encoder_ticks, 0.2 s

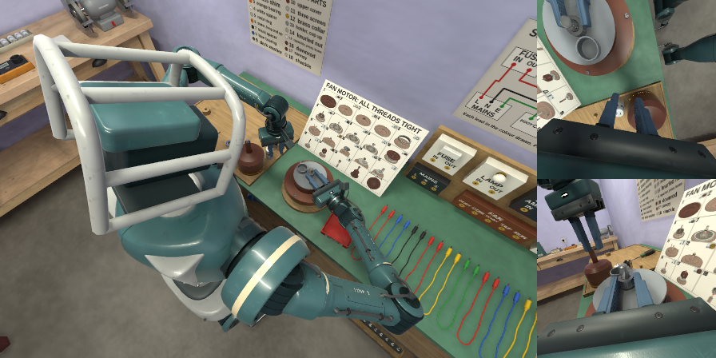R joints 47 50 -85 96 9 29 -136, 449 -54 132, 29 95 -7, 96 -29 0, 25. L joints 98 31 -106 108 -87 77 -46, 412 91 183, 0 0 -100, -84 54 0, 28. Torso joints 449. Base. Camera -10 -288 928, 36 37 -85, 68 -74 -3
2582,2616,1083,3139,2147,2374,503,25,3164,2396,846,3281,1060,2926,1526,28,449,0,0,2048

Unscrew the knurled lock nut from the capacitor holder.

2584,2617,1083,3142,2147,2372,504,15,3157,2349,860,3257,1068,2933,1332,28,447,0,0,2048
